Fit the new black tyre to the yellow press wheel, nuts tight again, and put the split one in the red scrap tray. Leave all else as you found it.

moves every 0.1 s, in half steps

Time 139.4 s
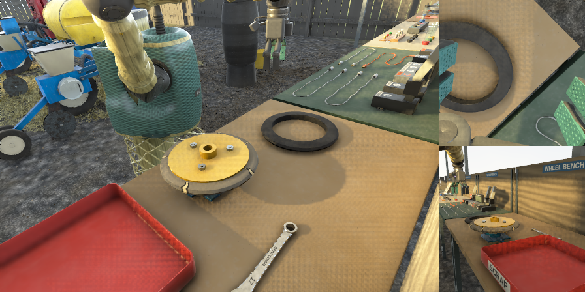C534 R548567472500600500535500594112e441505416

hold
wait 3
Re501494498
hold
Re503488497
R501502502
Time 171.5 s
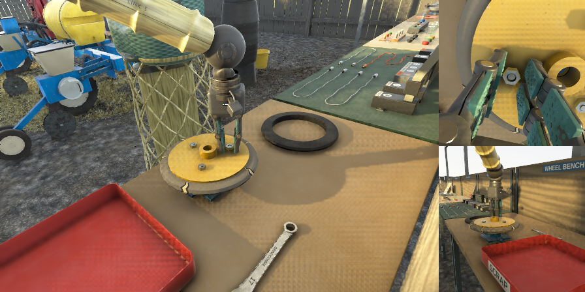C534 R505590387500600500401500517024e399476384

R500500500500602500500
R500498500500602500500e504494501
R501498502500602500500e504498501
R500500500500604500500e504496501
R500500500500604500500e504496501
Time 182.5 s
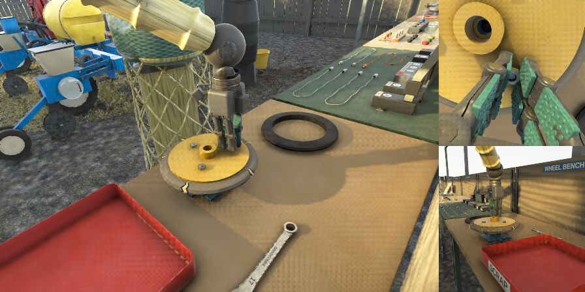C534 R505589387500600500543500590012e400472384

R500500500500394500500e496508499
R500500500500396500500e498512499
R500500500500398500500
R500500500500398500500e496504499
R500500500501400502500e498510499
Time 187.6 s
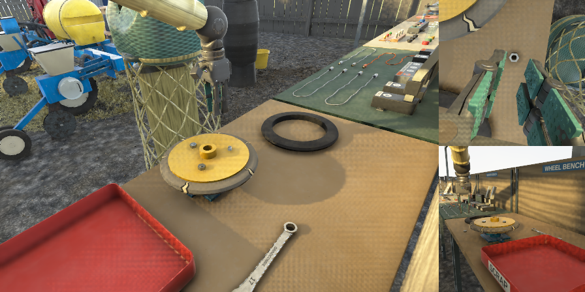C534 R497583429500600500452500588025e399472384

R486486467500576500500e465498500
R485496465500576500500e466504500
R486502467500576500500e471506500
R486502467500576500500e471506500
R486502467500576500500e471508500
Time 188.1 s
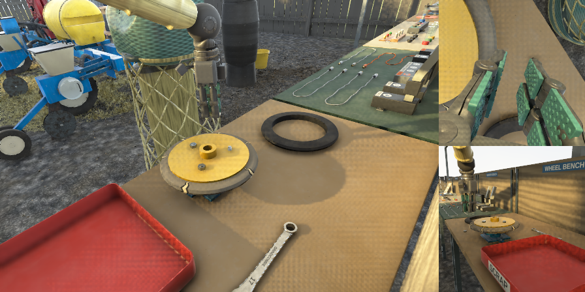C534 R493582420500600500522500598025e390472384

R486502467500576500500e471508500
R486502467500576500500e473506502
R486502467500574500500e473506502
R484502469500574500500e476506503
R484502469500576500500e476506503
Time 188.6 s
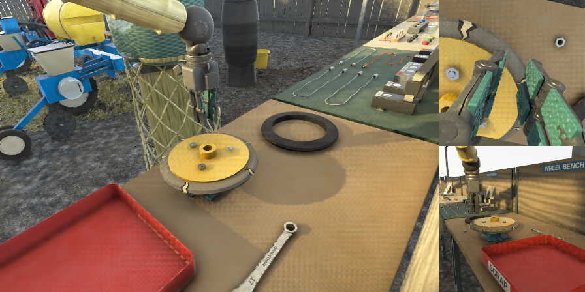C534 R489582411500600500580500560025e382474385

R486502467500576500500e478508503
R486500467500576500500e478506503
R486502467500576500500e482506503
R486504467498576501500e478508503
R486502467498576501500e478506503
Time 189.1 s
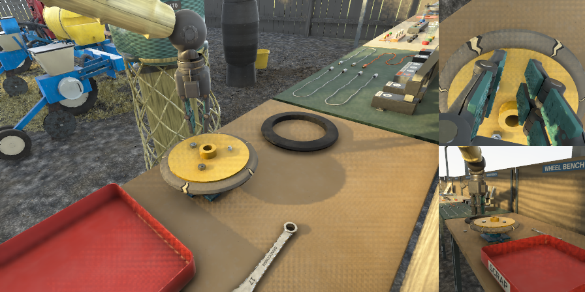C534 R484583402500600500600500492025e376476385

R486502469500574500500e478506503
R487500471500570500500e482504503
R487500472500564500500e482502503
R491500478500548500500e486502502
R493500485500532500500e494502502
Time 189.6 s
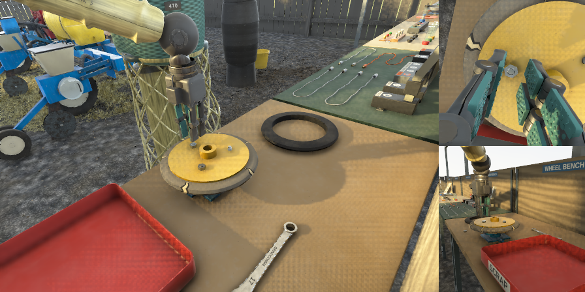C534 R481583394501600500577500437025e371477386

R496502495501518502500e500502500
hold
R502498499498500501500
hold
hold
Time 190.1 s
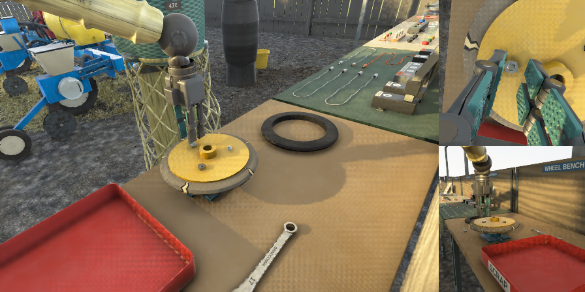C534 R481583393500600500572500431025e371477386

R499516502
R499530502
R501532502
R501526502
R501516502
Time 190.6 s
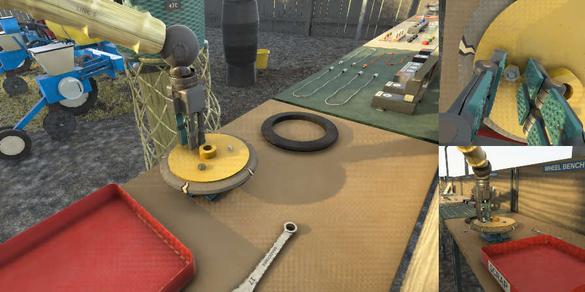C534 R480590393500600500572500431025e373479386

R500506500e494512500
Re494506500
hold
hold
R501502502500500500476
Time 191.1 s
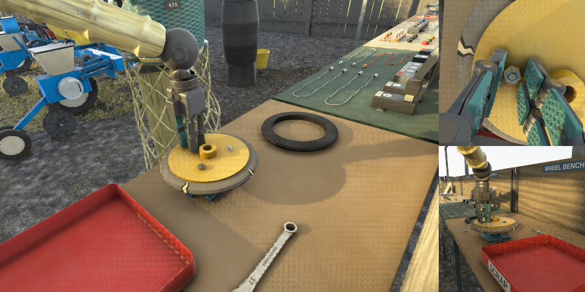C534 R480591393500600500572500431025e372481386

hold
hold
hold
hold
hold
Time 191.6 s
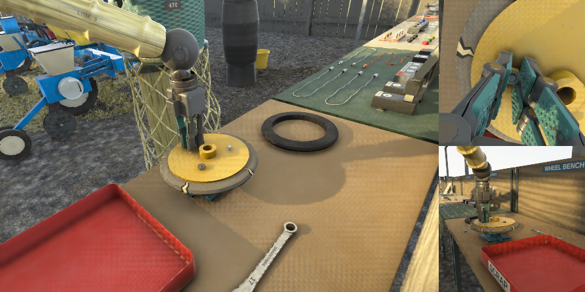C534 R480591393500600500572500431012e372481386

hold
hold
R501498502500458500500e504498501
R501498502500414500500
R501498502500396500500e506494500
R501498502500394500500
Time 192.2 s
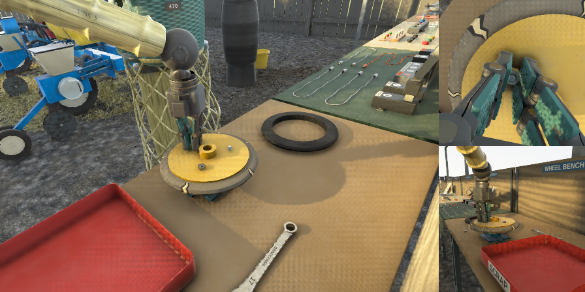C534 R480591393500600500599500484012e373479386

R500498500500394500500e500496500
R500498500500396500500
R500498500500396500500e500496500
R501498502500396500500
R500498500500396500500e504494501
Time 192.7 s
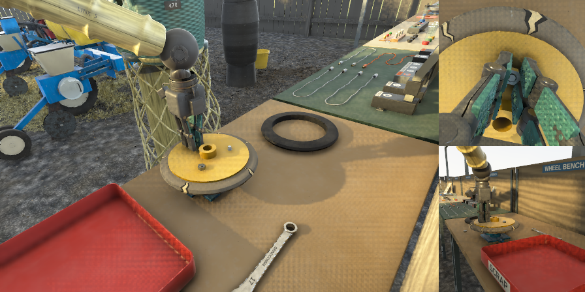C534 R480591393500600500568500573012e374477386

R500498500501394502500e500496500
R500498500501394502500
R500498500501396502500e508494500
R501498502500396500500
R501498502500396500500e506496500
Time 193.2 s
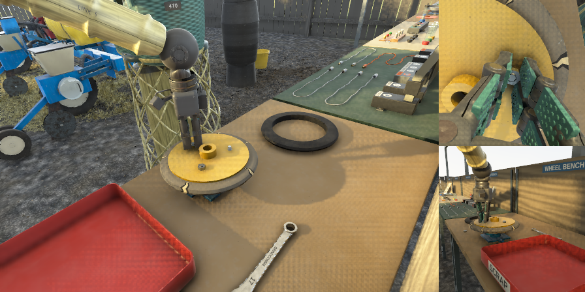C534 R480591393500600500477500597012e374476386

R500498500500394500500e506496500
R500498500500394500500e504496501
R500498500500396500500e504496501
R500498500500396500500e504496501
R500498500500396500500e506496500
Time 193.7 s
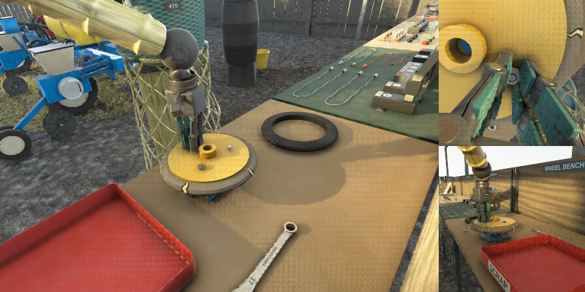C534 R480590393500600500406500535012e375475386

R500498500500396500500e506496500
R500498500500394500500e506496500
R500498500500394500500e504498501
R500498500500396500500e504498501
R500498500500396500500e504494501
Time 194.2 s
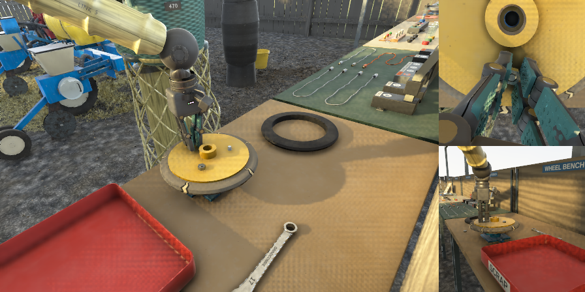C534 R480590393500600500419500442012e376474386

R500498500500396500500e506496500
R500498500500402500500e500500500
R500498500500438500500
R500498500500478500500
hold
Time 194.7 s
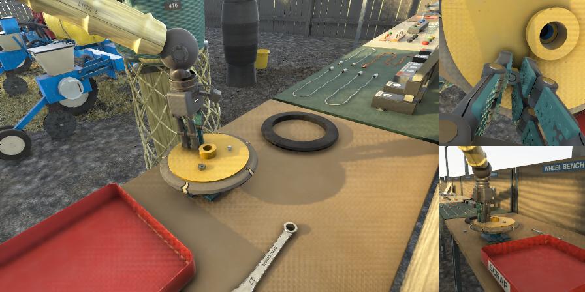C534 R480590393500600500463500407012e376473386

hold
R500498500500500500512
hold
R501500502
hold
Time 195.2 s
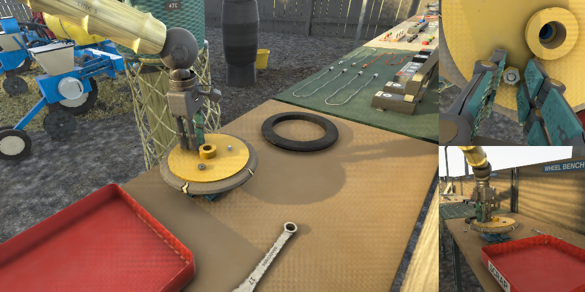C534 R480590393500600500463500407024e376473386

R501500502500524500500
R501500502500564500500e500502500
R501500502500592500500e500506500
R500500500500600500500e500504500
R500498500500602500500e500504500
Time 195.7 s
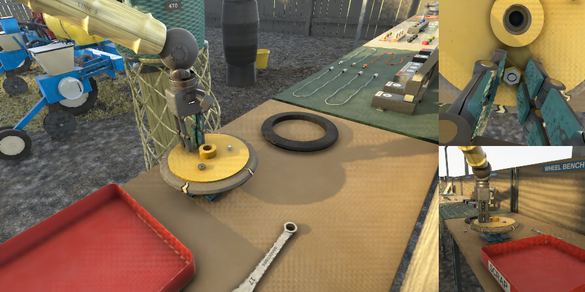C534 R480590393500600500412500452024e376473386

R500498500500604500500e500506500
R500500500500604500500e500506500
R502500499500602500500e500506500
R502498499500602500500e500506500
R501498502500602500500e500506500
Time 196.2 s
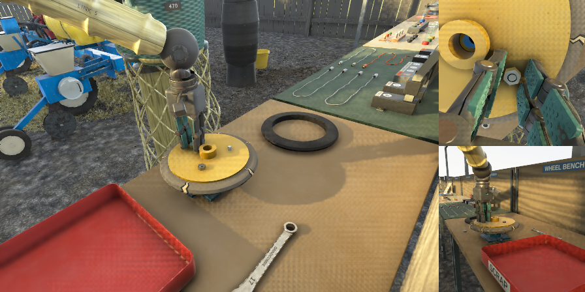C534 R481590393500600500411500545024e375475386

R501500502500602500500e500504500
R500500500500602500500e500506500
R500500500500602500500e500506500
R500500500500602500500e500506500
R501500502501602502500e496508499
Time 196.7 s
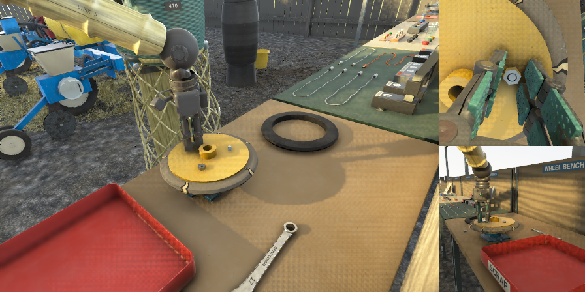C534 R480590393500600500485500599024e374476386

R501498502500604500500
R500500500500604500500e500504500
R500500500500602500500e494508500
R500500500500602500500e494510500
R500500500500602500500
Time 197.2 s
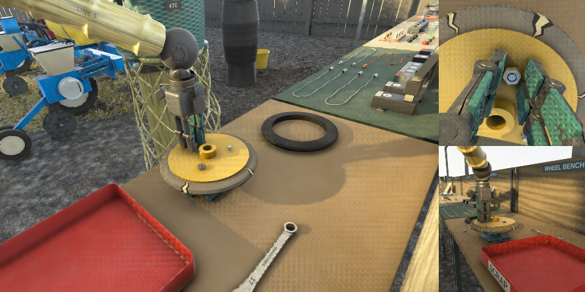C534 R480590393500600500572500569024e373478386

R501500502500602500500e500504500
R501498502501602502500e500508500
R501498502501602502500e494508500
R500500500500604500500
R500500500498604501500e496506499
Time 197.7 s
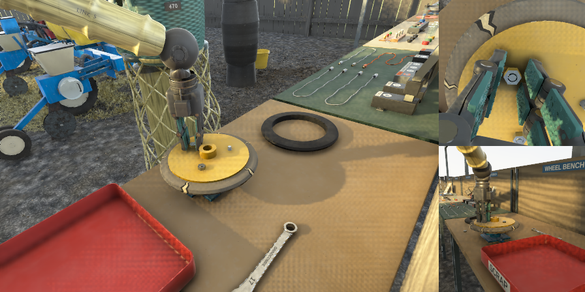C534 R480590393500600500598500480024e373479386

R502500501498602501500
R502500501500602500500e494510500
R500500500500590500500
R498500501500552500500
hold
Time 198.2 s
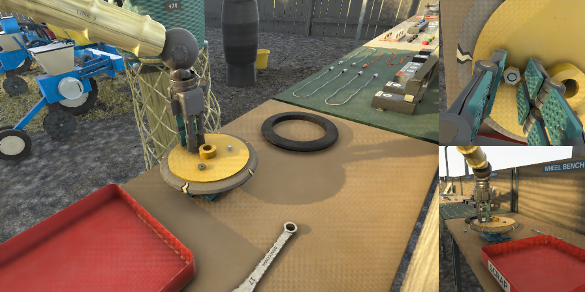C534 R480590393500600500561500421024e372480386

hold
R502500501500500500476
hold
hold
R500498500
hold
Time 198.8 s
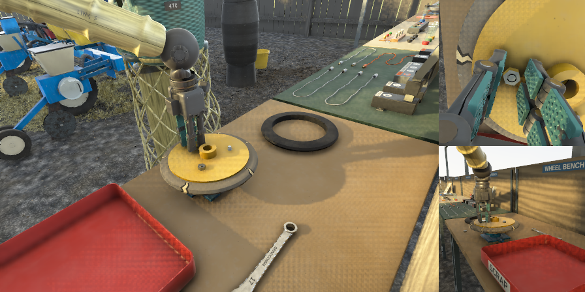C534 R480590393500600500561500421024e372480386

hold
hold
hold
R501500502500486500500
R501500502500448500500e500502500
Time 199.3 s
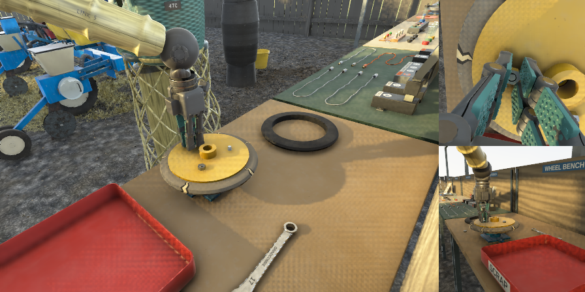C534 R480590393500600500564500423012e372480386

R501500502500414500500
R500500500500400500500e500496500
R500500500500398500500
R500500500500398500500e500496500
R501500502500398500500
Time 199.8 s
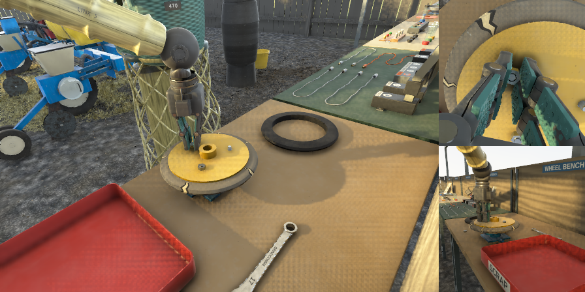C534 R480590393500600500600500502012e373479386

R501500502500398500500e500496500
R500500500500398500500
R500500500500396500500e500496500
R500500500502396499500
R500500500502398499500e498498501
